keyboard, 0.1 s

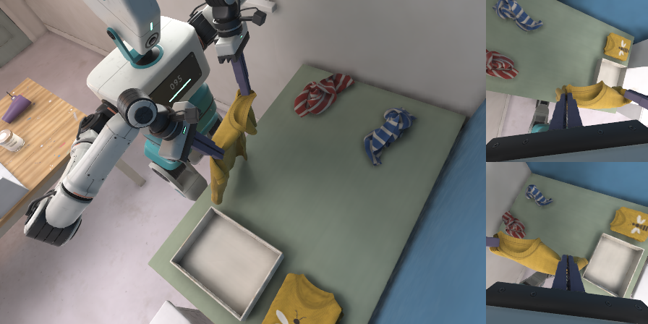R -192 621 396, 36 93 12, -28 22 -93, 3. L -114 602 590, 4 97 -24, -22 -23 -95, 4. Base. Camera 1004, -17 85 50, 98 20 0

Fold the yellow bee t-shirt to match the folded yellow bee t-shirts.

R> d11 f11 s3 k1 x3 L> d11 f11 s4 i1 l1 x3
